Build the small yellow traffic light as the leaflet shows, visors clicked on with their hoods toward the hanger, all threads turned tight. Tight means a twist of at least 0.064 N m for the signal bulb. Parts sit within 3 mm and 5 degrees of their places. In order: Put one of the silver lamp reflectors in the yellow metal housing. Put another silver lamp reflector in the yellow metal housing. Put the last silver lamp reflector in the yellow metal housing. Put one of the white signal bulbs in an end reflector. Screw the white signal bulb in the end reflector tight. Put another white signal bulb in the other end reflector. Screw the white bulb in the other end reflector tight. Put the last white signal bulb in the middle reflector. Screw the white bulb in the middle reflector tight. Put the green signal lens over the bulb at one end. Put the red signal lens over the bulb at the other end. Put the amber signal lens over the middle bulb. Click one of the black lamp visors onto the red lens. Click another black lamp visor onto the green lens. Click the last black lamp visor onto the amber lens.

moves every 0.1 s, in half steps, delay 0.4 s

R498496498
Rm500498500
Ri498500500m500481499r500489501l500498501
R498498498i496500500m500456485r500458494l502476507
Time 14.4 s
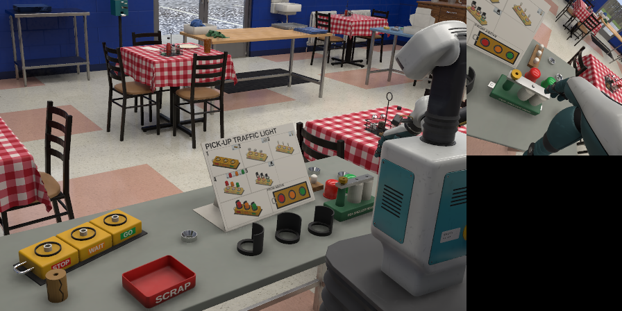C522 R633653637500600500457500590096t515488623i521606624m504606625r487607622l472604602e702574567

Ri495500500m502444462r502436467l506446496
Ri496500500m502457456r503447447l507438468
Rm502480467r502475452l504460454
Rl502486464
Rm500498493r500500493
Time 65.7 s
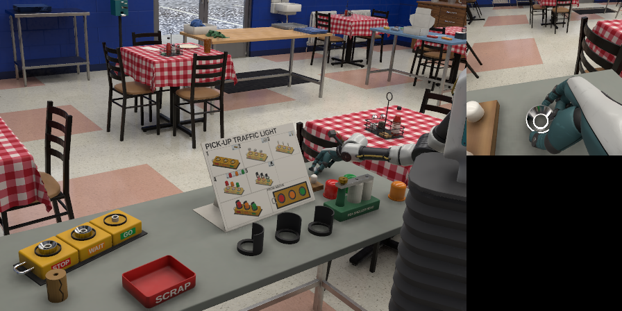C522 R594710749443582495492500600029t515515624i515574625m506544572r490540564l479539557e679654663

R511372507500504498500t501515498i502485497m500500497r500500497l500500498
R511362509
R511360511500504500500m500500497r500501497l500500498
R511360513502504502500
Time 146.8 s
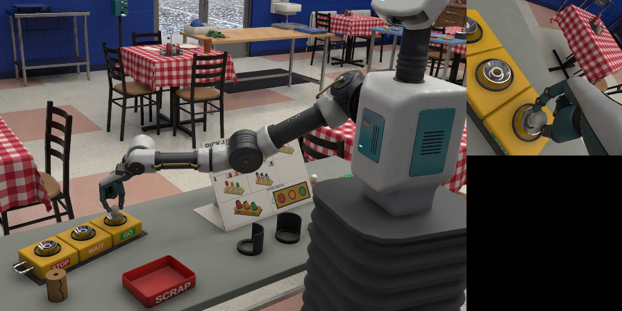C522 R415690609506600499405506531002t502533624i529556625m507545569r490542561l478541556e514631587

Rt512510497i493492496
Rt512511497i494491496
Rt511512496i494490496
Rt510513496i496489496
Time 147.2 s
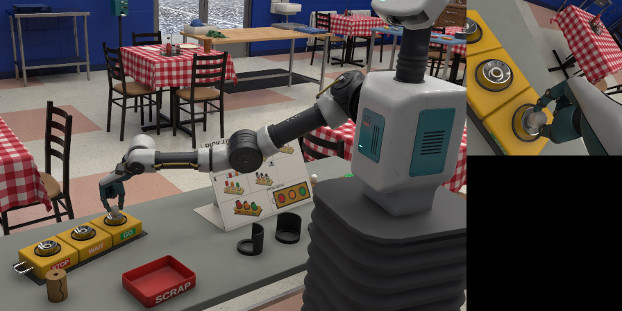C522 R415690609506600499405506531006t505530625i526558626m507545569r490542561l478541556e514631587

Rt508514496
Rt503499499i498502500
Rt501496499i499505500
Rt500496499i500505500
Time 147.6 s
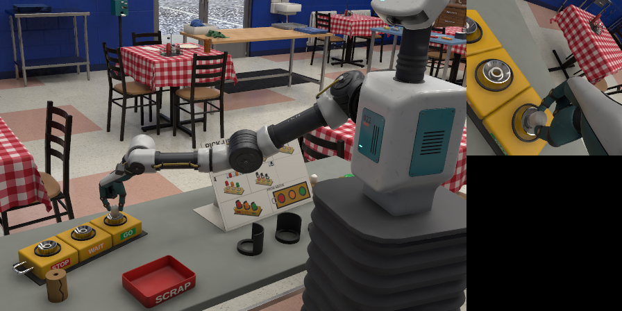C522 R415690609506600499405506531011t512527625i518561626m507545569r490542561l478541556e514631587

Rt495498500i505503500
Rt489501500i510499500
Rt485506500i514495500
Rt487507500i512493500
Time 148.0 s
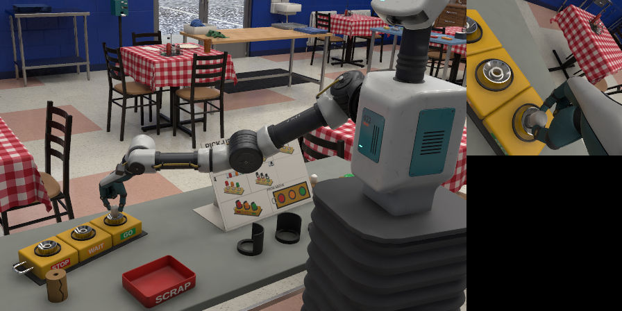C522 R415690609506600499405506531015t516525624i516564626m507545569r490542561l478541556e514631587

Rt495509500i504492499
Rt504511500i497489498
Rt510513499i493487497
Rt511508499
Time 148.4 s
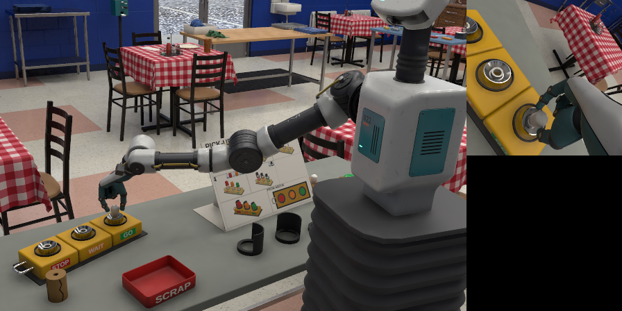C522 R415690609506600499405506531013t503526624i528564626m507545569r490542561l478541556e514631587

Rt510507499i494492497
Rt511507499
Rt511508498i493492496
Rt511509497
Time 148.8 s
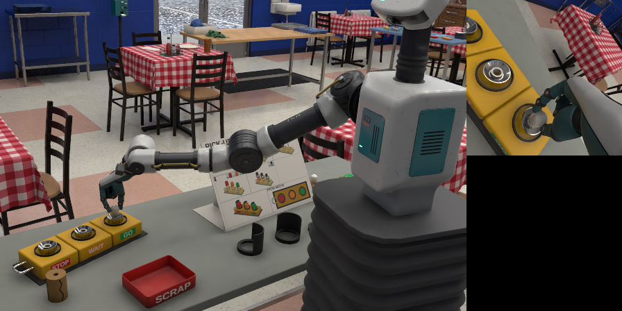C522 R415690609506600499405506531002t502534624i529556626m507545569r490542561l478541556e514631587

Rt512510497i494491496
Rt512512497i495490496
Ri495489496
Rt509514496
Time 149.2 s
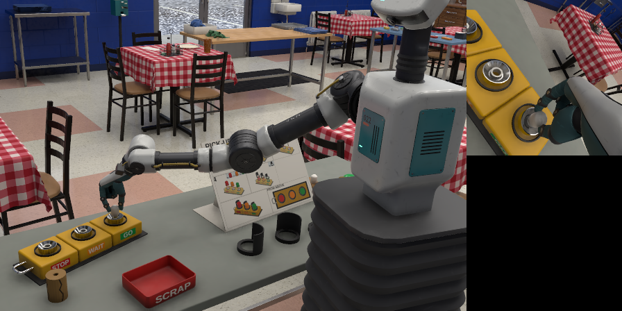C522 R415690609506600499405506531008t506529625i524559626m507545569r490542561l478541556e514631587

Rt504500499i497501499
Rt502497499i499504500
Rt501496499i499505499
R504496498t498497500i503504500
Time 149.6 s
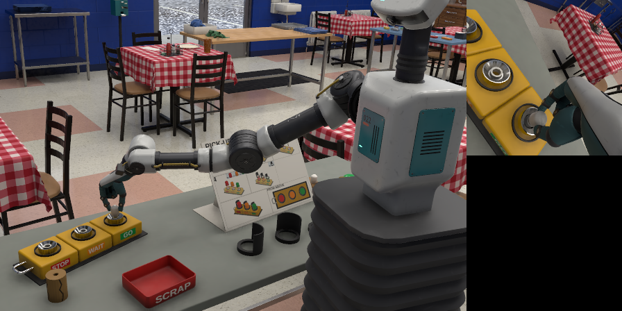C522 R415690609506600499405506531011t513527625i517561626m507545569r490542561l478541556e514631587

Rt491500500i508501500
Rt486504500i513496500
Rt485507500i513493500
Rt492508500i507492500
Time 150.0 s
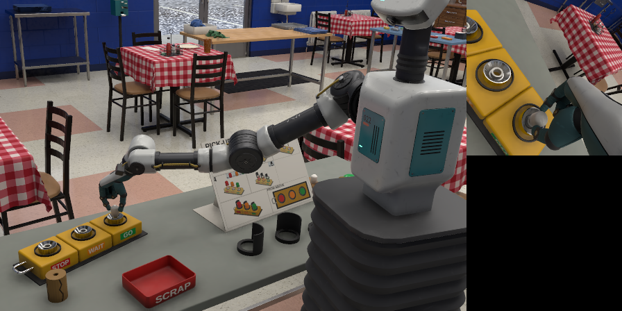C522 R415690609506600499405506531017t515524624i516566625m507545569r490542561l478541556e514631587

Rt501510500i500491499
Rt508513499i494488497
Rt510513498i493487496
Rt511508499i495491497
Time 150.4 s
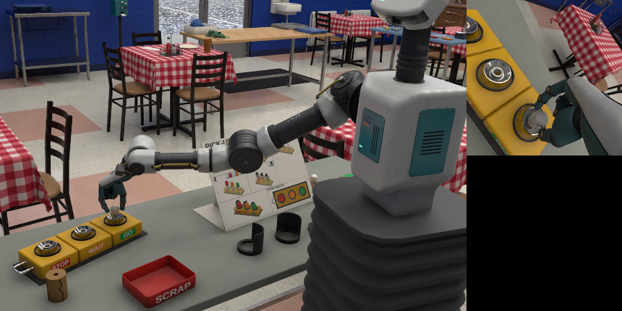C522 R415690609506600499405506531011t501527624i530562626m507545569r490542561l478541556e514631587

Rt511507499i495492497
Rt512507498i494492496
Rt511508498i493492496
Rt512510497
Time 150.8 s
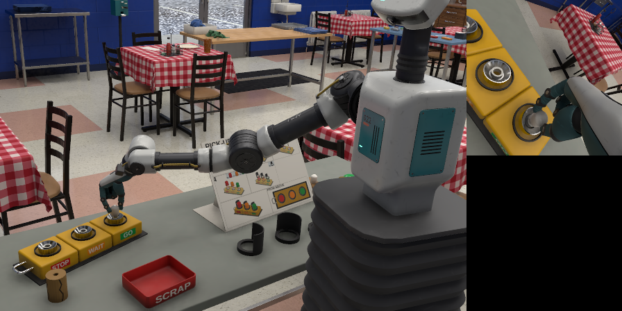C522 R415690609506600499405506531002t502533624i528556625m507545569r490542561l478541556e514631587

Rt511511497i494490496
Rt511512496i495490496
Rt510513496
Ri498488496
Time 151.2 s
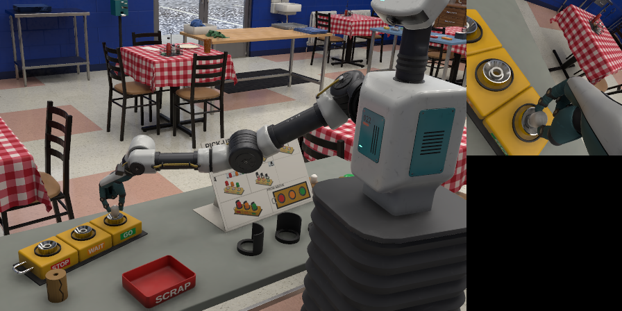C522 R415690609506600499405506531008t507529625i524559626m507545569r490542561l478541556e514631587

Rt503499500i498502500
Rt502496500i499505500
Rt499496500i501505500
Rt494498500i506503500
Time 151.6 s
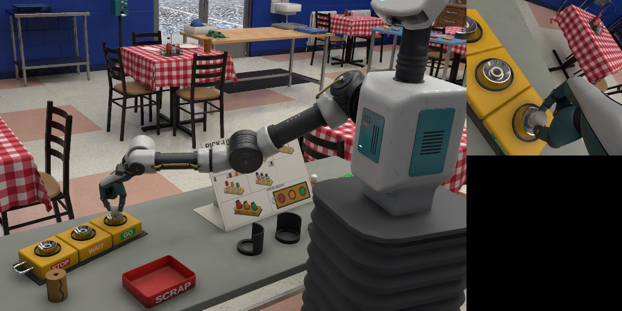C522 R415691609506600499405506531011t514527625i517562626m507545569r490542561l478541556e514631587

Rt488502500i511498500
Rt485506500i514494500
Rt489508500i510492500
Rt497510499i503492499
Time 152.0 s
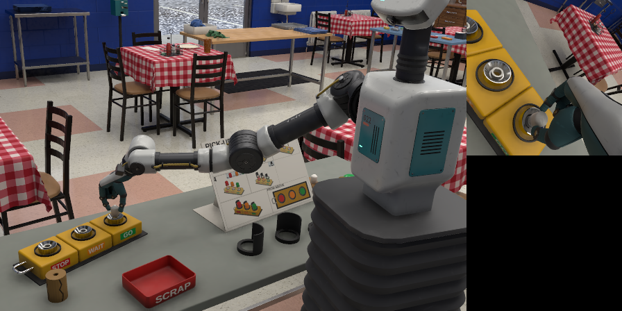C522 R415690608506600499405506531017t515524625i516566626m507545569r490542561l478541556e514631587

Rt506512499i496489498
Rt510513498i493487496
Rt511508499i494491497
hold
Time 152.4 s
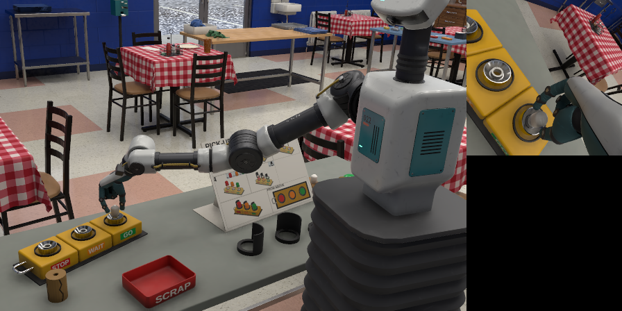C522 R415690609506600499405506531009t500529625i531560626m507545569r490542561l478541556e514631587

Rt511507499i494492497
Rt511508498i494492496
Rt512509497i494491496
Rt512510497i494491496
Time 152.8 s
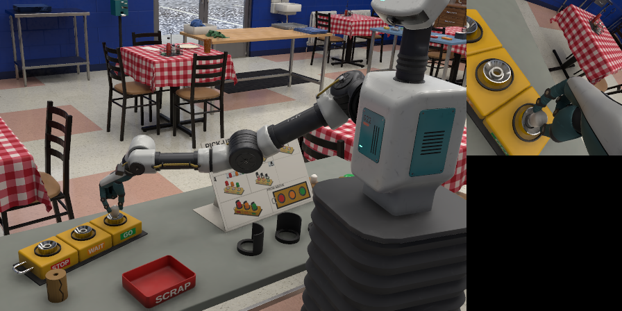C522 R415690609506600499405506531003t503533624i528557626m507545569r490542561l478541556e514631587

Rt512512497i495490496
Rt510513496i495489496
Rt509514496
Rt503500499i497501500
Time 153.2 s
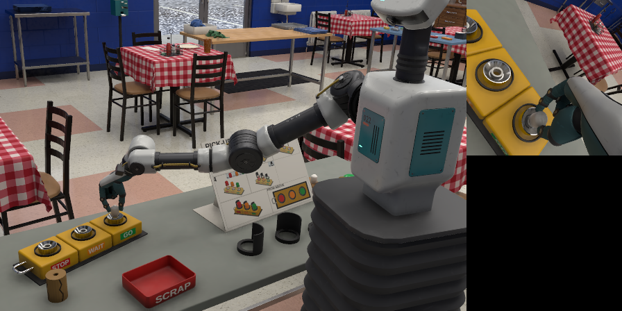C522 R415691609506600499405506531009t508528625i522560626m507545569r490542561l478541556e514631587

Rt501497500i499504500
Rt500496500i500505500
Rt496497500i504504500
R504496500t490500500i510500500
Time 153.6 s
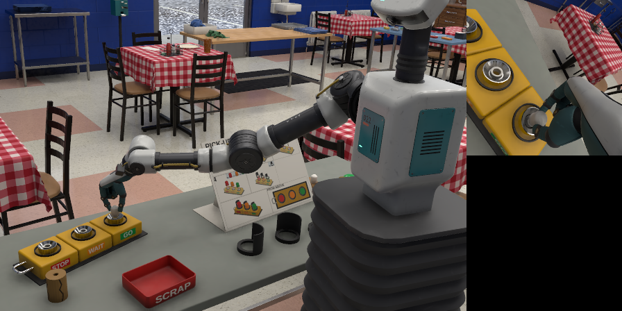C522 R415691609506600499405506531012t516527625i515562626m507545569r490542561l478541556e514631587

Rt486505500i514496500
Rt487508500i513493500
Rt494509499i506492499
Rt502511499i498490498
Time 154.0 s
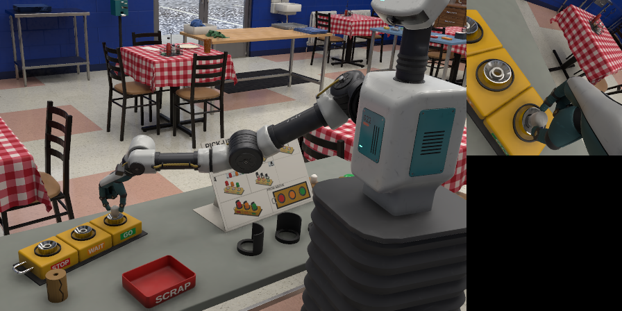C522 R415690609506600499405506531018t512523625i519567626m507545569r490542561l478541556e514631587

Rt509512498i493487496
Rt511509499i493490497
hold
Rt511507499
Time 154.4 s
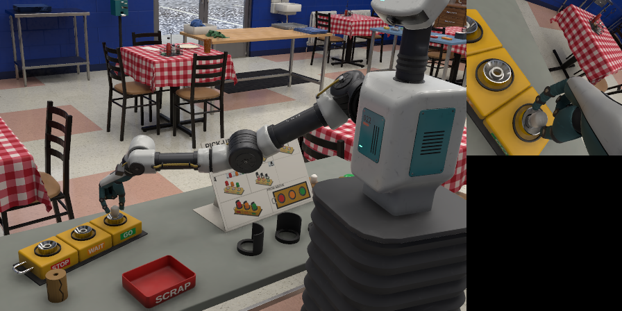C522 R415691609506600499405506531004t501532624i530558625m507545569r490542561l478541556e514631587

Rt511508498i495491496
Rt511509498i494491496
Rt511510497i493491496
Rt511511497i494491496
